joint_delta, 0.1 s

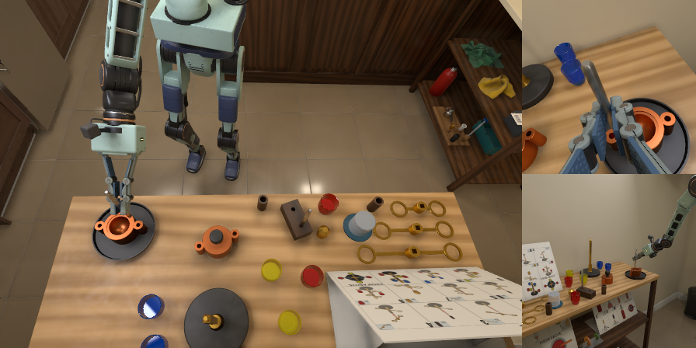R joints -21 41 -24 112 149 29 36, 707 46 148, 80 13 -59, 16 -99 0, 8. Torso joints 421. Camera 900 365 774, -48 -3 -88, -18 98 7

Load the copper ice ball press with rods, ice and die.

R502512494496513503499492
